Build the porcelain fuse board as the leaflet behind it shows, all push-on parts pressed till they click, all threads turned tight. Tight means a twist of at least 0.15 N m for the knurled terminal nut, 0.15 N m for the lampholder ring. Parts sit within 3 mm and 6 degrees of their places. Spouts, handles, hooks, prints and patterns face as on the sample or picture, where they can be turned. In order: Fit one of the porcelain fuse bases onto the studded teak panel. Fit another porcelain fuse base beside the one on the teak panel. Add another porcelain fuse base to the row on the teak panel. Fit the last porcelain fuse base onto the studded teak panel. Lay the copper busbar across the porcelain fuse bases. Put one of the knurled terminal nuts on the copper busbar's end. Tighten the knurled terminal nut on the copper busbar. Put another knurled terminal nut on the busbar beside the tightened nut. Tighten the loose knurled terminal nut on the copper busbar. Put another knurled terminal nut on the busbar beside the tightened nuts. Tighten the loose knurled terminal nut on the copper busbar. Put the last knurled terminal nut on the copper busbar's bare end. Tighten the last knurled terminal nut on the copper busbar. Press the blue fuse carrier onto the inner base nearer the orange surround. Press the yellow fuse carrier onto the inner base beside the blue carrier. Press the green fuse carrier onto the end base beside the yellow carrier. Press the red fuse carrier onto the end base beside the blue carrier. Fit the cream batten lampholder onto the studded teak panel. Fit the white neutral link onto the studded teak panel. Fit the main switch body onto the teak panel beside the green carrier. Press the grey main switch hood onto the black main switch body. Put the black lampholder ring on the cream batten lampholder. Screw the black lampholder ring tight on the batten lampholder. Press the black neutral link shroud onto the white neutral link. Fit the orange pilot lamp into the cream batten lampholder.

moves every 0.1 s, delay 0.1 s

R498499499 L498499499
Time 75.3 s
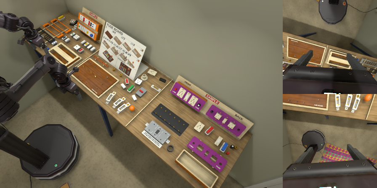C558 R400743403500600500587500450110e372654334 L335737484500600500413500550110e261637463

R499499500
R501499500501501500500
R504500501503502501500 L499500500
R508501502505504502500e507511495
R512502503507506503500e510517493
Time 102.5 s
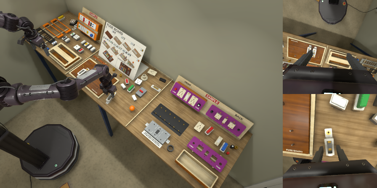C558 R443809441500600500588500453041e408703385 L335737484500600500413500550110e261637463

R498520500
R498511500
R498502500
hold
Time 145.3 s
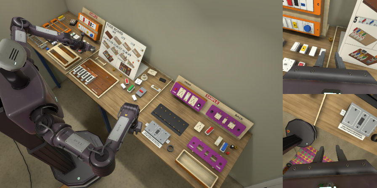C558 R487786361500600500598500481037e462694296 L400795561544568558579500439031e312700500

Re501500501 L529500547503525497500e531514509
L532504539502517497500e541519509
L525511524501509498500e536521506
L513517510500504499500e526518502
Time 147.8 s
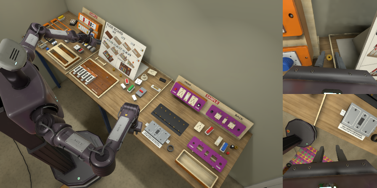C558 R488786362500600500598500481037e462694296 L414805579562565545559500419031e331712503

L499504499
L499504499
L499504499
L500504499
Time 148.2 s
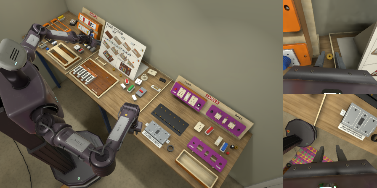C558 R488786362500600500598500481037e462694296 L414807579562565545559500419031e332714503

L500505498
L500505498
L499504499
L499503499
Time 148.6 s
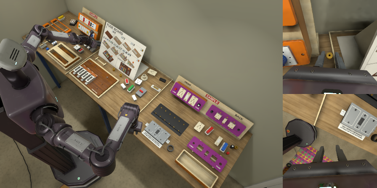C558 R488786362500600500598500481037e462694296 L414810579562565545559500419031e333715503

L499502499
hold
hold
L500499499500500500469
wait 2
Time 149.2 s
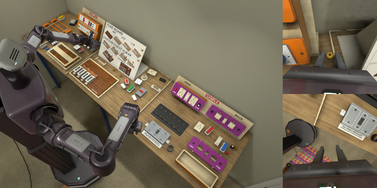C558 R488786362500600500598500481037e462694296 L414811579562565545559500419031e334716503

hold
hold
hold
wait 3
Le499508499
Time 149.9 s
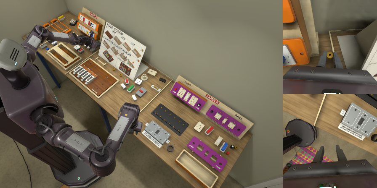C558 R488786362500600500598500481037e462694296 L414811579562565545559500419020e334716503

Le494511497
hold
Le495512497
hold
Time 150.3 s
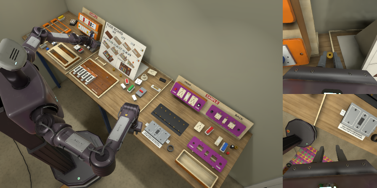C558 R488786362500600500598500481037e462694296 L414811579562565545559500419020e331720502

Le496512496
Le497513496
Le497512496
Le498512496
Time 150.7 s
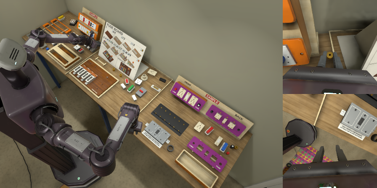C558 R488786362500600500598500481037e462694296 L414811579562565545559500419020e328724500

Le499512496
Le500512495
Le500513495
Le501513495
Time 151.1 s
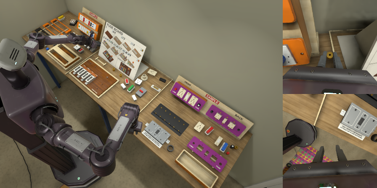C558 R488786362500600500598500481037e462694296 L414811579562565545559500419020e326729498

Le501513495
Le502513494
Le503513494
Le503513494
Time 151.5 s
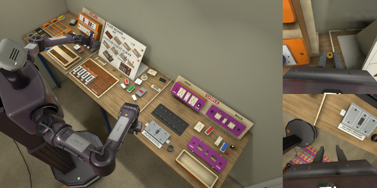C558 R488786362500600500598500481037e462694296 L414811579562565545559500419020e325734496

Le504514493
Le505514493
Le506514493
L499496499e504511494
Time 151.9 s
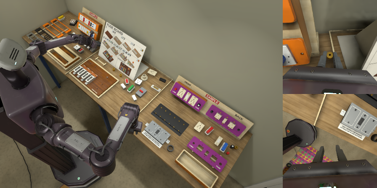C558 R488786362500600500598500481037e462694296 L414811579562565545559500419020e325740493

L499488499e500503498
L500480499
L500476499
L497473497
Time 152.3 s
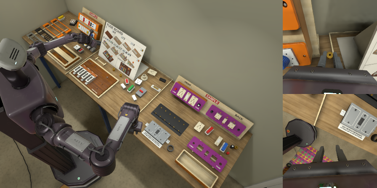C558 R488786362500600500598500481037e462693296 L414806579562565545559500419020e323739492

L490468490500498500500
L481469481500494500500
L469482469500490500500e454468498
L464495459500486500500
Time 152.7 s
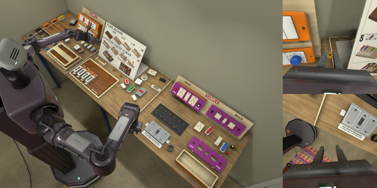C558 R488786362500600500598500481037e462694296 L408793574558565549564500423020e307729492

L466500450500480500500
L472500446500472499500
L476500444500466500500e492501495
L478500443500462500500e499537488
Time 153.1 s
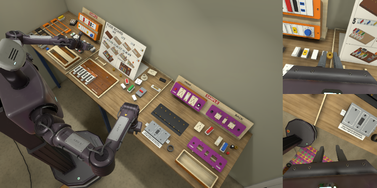C558 R487786362500600500598500481037e462694296 L394794552538565566586500450020e297717491

L478499443501460500500e505566477
L478498443501460500500
L479502445500463500500
L483507451500468501500
